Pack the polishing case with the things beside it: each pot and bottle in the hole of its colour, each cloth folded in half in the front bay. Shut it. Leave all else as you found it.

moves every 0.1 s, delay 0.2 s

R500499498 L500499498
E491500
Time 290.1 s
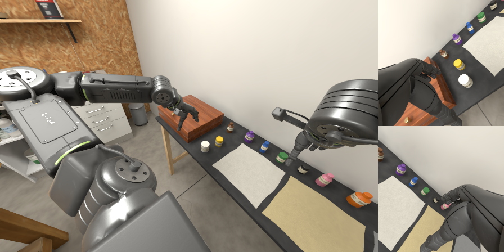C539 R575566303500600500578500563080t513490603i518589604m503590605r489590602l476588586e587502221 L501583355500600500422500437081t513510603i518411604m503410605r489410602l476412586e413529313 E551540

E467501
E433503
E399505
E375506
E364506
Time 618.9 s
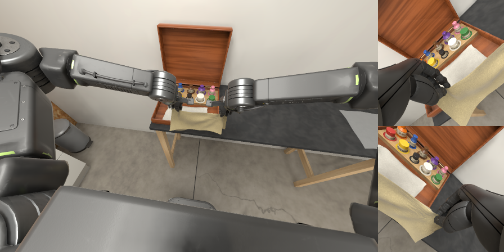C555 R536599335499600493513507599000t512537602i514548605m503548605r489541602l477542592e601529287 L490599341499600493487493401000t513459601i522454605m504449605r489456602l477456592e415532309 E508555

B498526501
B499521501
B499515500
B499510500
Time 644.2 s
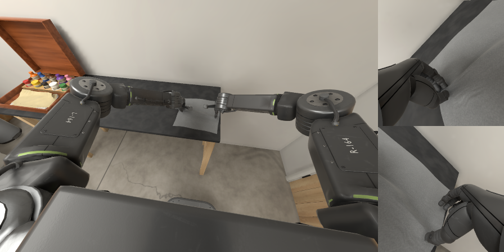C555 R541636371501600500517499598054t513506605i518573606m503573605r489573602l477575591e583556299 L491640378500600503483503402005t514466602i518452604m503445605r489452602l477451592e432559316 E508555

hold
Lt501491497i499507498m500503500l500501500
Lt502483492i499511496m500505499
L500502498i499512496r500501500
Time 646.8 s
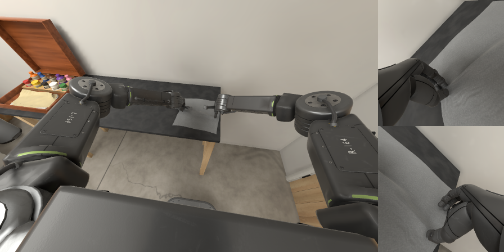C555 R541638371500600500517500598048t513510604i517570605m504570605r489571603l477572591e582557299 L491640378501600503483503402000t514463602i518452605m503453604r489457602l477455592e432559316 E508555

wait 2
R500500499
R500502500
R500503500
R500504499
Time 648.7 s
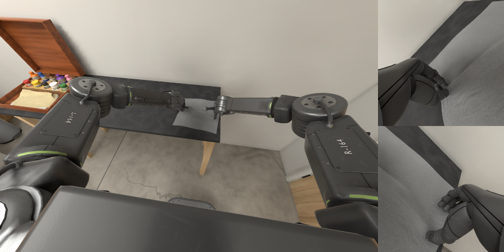C555 R541640371500600501517499598048t512508604i518570605m503569605r489571603l477572591e582559299 L491640379501600503483503402000t514463602i518452605m503453604r489458602l477456592e432560317 E508555

R500503498t501510499i500498499m500497499r500496500l500498500
Rt501514498i500497499m500496499r500498500l500499500
R500502499
R500502500m500496500r500498500l500498500
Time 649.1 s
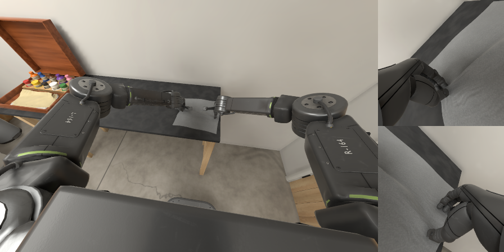C555 R541640371500600501517499598041t512512604i518564605m503567605r489563603l477564592e582559299 L491640379501600503483503402000t514463602i518452605m503453604r489458602l477456592e432560317 E508555

R500502500t501511499i500497500m500496500r500497500l500497500
Rt501509499i500496500m500496500r500496500l500497500
R500503499m500496500l500497500
Rt501508499i500495500m500496500r500497500l500497500
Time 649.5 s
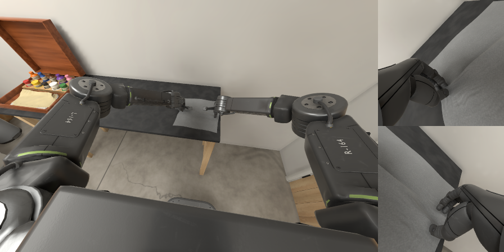C555 R541640371500600500517500598028t513521604i518560604m503563605r489560603l477561592e582559299 L491640378501600503483503402000t514463602i518452605m503453605r489458602l477456592e432560317 E508555

Rm500497500r500497500l500497500
Rt501508498i500494499m500497500l500497500
R500503498t501508498i500494499m500497500r500497500l500497500
Rt501506499
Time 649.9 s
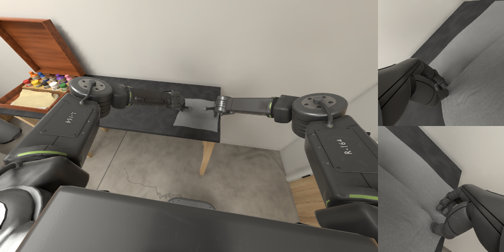C555 R541640371500600501517499598022t512524604i518559605m503558605r489556603l477557592e582559299 L491640379501600503483503402000t514463602i518452605m503453605r489458602l477456592e432560317 E508555

Rt501503500i500496500
R499503499500500500500t502500501r500498500l500499500
Rt501498501l500498500
Rt501498501m500499500r500498500
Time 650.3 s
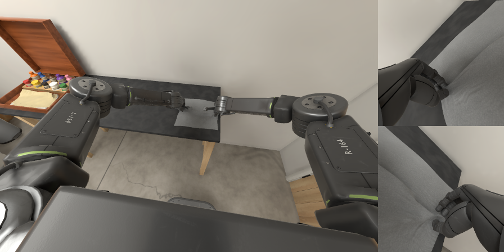C555 R541640371500600501517499598015t512529603i518557605m503556605r489553603l476555592e582559299 L491640378501600503483503402000t514463602i518452605m503453605r489458602l477456592e432560317 E508555

Rt500498501l501498500
Rr500498500
Rl500499500
Rl500499500
Rt501502499i500496499m500498500
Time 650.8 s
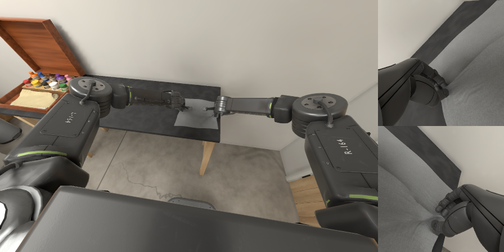C555 R541640371500600501517499598015t513527604i518556605m503555605r489550603l477552592e582559299 L491640378501600503483503402000t514463602i518452605m503453605r489458602l477456592e432560316 E508555

R499503498500500500500t501506498i500494499m500497500
Rt501508498i500493499
R499503497501500500500m500497499
Ri500493498m500496499r500499499l500499500
R500503497501500500500t501506498r500498499
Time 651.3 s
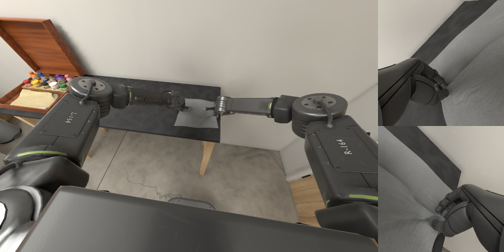C555 R541640371500600502517498598012t513529603i518555605m503554605r489550603l477551592e582559299 L491640378501600503483503402000t514463602i518452605m503453605r489458602l477456592e432559316 E508555

Rr500498500l500498500
R500503497i499494499
R500503498
hold
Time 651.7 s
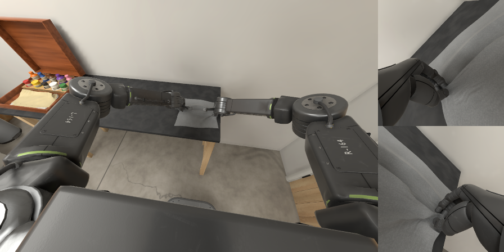C555 R541640371500600503517497598007t512533602i518552605m503552605r489548602l477550592e582559299 L491640378501600503483503402000t514463602i518452605m503453605r489458602l477456592e432559316 E508555

Rt501504499m500497500
hold
Ri500495499r500499500
R500504497l500499500
Rt501505498i500494498m501497499
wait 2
Rt501505499
Rt502511496i499491497m500495498
R500503497t503518492i499487496m500493498
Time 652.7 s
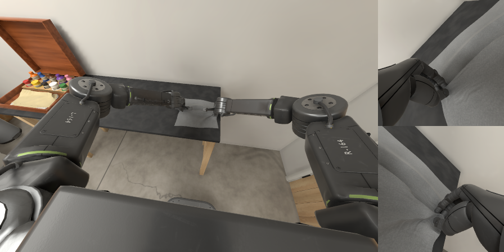C555 R541640371500600504517496598005t512533602i518551605m504551605r489547602l477548592e582559299 L491640378501600503483503402000t514463602i518452605m503453605r489458602l477456592e432559316 E508555

Rt503518491i499487495
Rt504517492r500499500l500499500
R500502498i499487495m500492497
Rr500498500l500499500
Rl500499500
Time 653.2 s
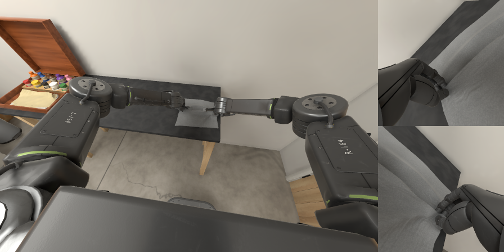C555 R541640371500600503517497598000t511538601i518549604m503551605r489546603l477547592e582559299 L491640378501600503483503402000t514463602i518452605m503453605r489458602l477456592e432559316 E508555

R500503498t504516492m501492497
hold
Rl500499500
Rm500492497
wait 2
R501501498t505517492i498488495r500499499 L499501498
R501499498 L499499498
R501496498 L499496498
R500493498m501491497r500498500 L500492498
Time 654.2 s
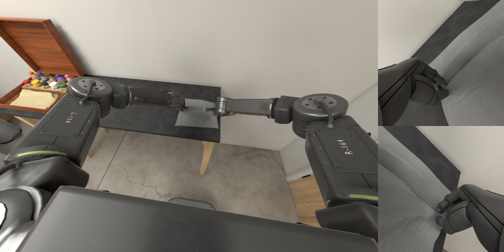C555 R541640371500600503517497598000t510538601i518548604m503550605r489545602l477546592e582559299 L491640378501600503483503402000t514463602i518452605m503453605r489458602l477456592e432559316 E508555

R500489498i499487495 L500488498
R500486498l500499500 L500485499t502480490
R501484499t505518491i500486495 L500484498i499516493
R501483499r500499500 L500483499m500506497
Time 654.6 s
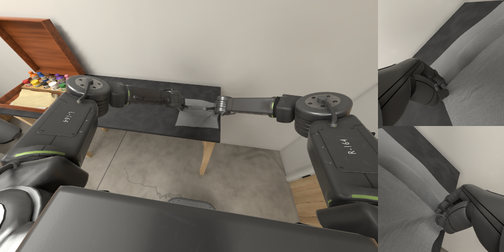C555 R540638370500600503517497598000t510537602i517548605m503549606r489543602l477546592e583558298 L491638378501600503483503402000t514463602i518452606m504453605r489458602l477456592e431558316 E508555

R500482499 L500482499
R500483499m500491496l500499500 L500483499i493513495m500505498r500501500l500501500
R500487499 L500488499
Rt505519491
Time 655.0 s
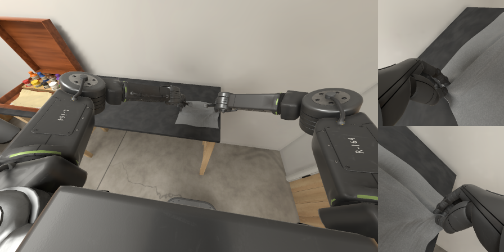C555 R541633371500600503517497598000t511538602i519547605m503549606r489543602l476545592e584555298 L491633378501600503483503402000t514459601i524455605m503455604r489458602l477456592e430556316 E508555

Rm501492496 L500497499t504484492i498516493
hold
Ri497486494r500499500 Lm501505498r500501500
Rm501491496 Ll500501500
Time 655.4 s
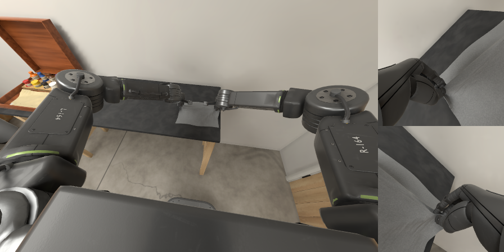C555 R540630371500600503517497598000t511538602i519547605m503548606r489542602l476544592e585553298 L491630378500600503483503402000t511458601i515451606m503455604r489459602l477457592e429554316 E508555

hold
hold
R501495498l501499500 L500495499
R501490498 L500489499
R501479499 L500479499499500500500e498486500
